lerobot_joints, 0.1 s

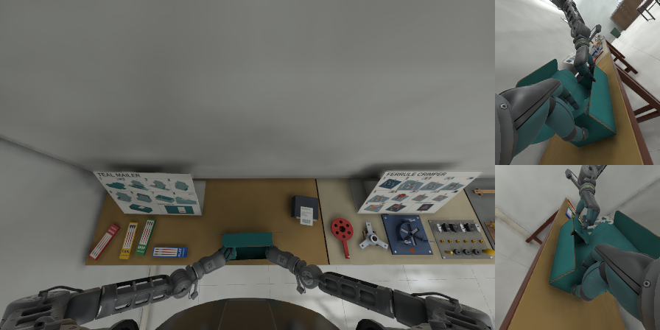R joints -11 52 -74 102 -95 -17 87, 130 -113 795, 35 14 -93, 23 95 23, 0, tips 12 33 124, 17 51 123, 6 46 60, -10 43 56. L joints -6 53 -85 100 -118 -31 115, 121 99 822, 42 -30 -86, -25 87 -43, 27, tips 15 -18 124, 15 -76 126, 6 -43 74, -10 -40 66. Torso joints 557. Base. Head 0 69. Camera 216 0 1695, 36 0 -93, 0 -100 0
{"right_j1.pos": -11.3, "right_j2.pos": 51.7, "right_j3.pos": -74.3, "right_j4.pos": 101.9, "right_j5.pos": -94.7, "right_j6.pos": -16.6, "right_j7.pos": 87.1, "right_grip.pos": 0, "right_thumb_x.pos": 12.4, "right_thumb_y.pos": 32.8, "right_thumb_z.pos": 123.9, "right_index_x.pos": 17.4, "right_index_y.pos": 51.0, "right_index_z.pos": 122.9, "right_middle_x.pos": 6.4, "right_middle_y.pos": 45.6, "right_middle_z.pos": 59.5, "right_ring_x.pos": -10.3, "right_ring_y.pos": 43.4, "right_ring_z.pos": 56.0, "left_j1.pos": -5.8, "left_j2.pos": 53.3, "left_j3.pos": -84.7, "left_j4.pos": 100.1, "left_j5.pos": -118.2, "left_j6.pos": -30.7, "left_j7.pos": 115.3, "left_grip.pos": 28, "left_thumb_x.pos": 14.6, "left_thumb_y.pos": -17.7, "left_thumb_z.pos": 124.5, "left_index_x.pos": 15.3, "left_index_y.pos": -76.3, "left_index_z.pos": 125.9, "left_middle_x.pos": 6.2, "left_middle_y.pos": -43.3, "left_middle_z.pos": 74.4, "left_ring_x.pos": -10.0, "left_ring_y.pos": -40.5, "left_ring_z.pos": 66.0, "t1.pos": 556.9, "forward.pos": 0.0, "left.pos": 0.0, "turn_left.pos": 0.0, "pan.pos": 0.0, "tilt.pos": 68.7}

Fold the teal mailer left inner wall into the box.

{"right_j1.pos": -10.5, "right_j2.pos": 50.3, "right_j3.pos": -75.5, "right_j4.pos": 98.9, "right_j5.pos": -97.4, "right_j6.pos": -17.2, "right_j7.pos": 89.8, "right_grip.pos": 0, "right_thumb_x.pos": 17.7, "right_thumb_y.pos": 56.0, "right_thumb_z.pos": 115.3, "right_index_x.pos": 20.0, "right_index_y.pos": 38.0, "right_index_z.pos": 116.3, "right_middle_x.pos": 6.4, "right_middle_y.pos": 44.8, "right_middle_z.pos": 63.1, "right_ring_x.pos": -10.3, "right_ring_y.pos": 43.4, "right_ring_z.pos": 55.9, "left_j1.pos": -12.6, "left_j2.pos": 51.5, "left_j3.pos": -76.5, "left_j4.pos": 101.8, "left_j5.pos": -104.4, "left_j6.pos": -24.1, "left_j7.pos": 99.3, "left_grip.pos": 25, "left_thumb_x.pos": 15.4, "left_thumb_y.pos": -21.5, "left_thumb_z.pos": 124.0, "left_index_x.pos": 15.7, "left_index_y.pos": -71.8, "left_index_z.pos": 125.0, "left_middle_x.pos": 6.2, "left_middle_y.pos": -43.4, "left_middle_z.pos": 74.4, "left_ring_x.pos": -10.0, "left_ring_y.pos": -40.2, "left_ring_z.pos": 65.8, "t1.pos": 555.3, "forward.pos": 0.0, "left.pos": 0.1, "turn_left.pos": 0.0, "pan.pos": 0.0, "tilt.pos": 68.7}
